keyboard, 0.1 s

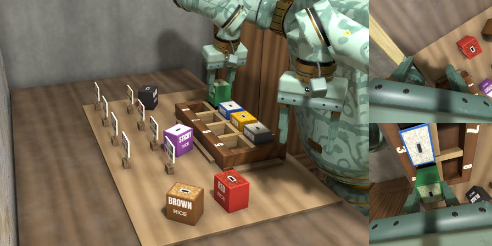R 92 433 1170, -9 97 24, -94 -1 -35, 45. L 221 381 739, -1 100 -1, -91 0 41, 74. Base. Camera 541, 0 42 91, 100 1 0

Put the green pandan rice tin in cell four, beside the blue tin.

R> f3 x10
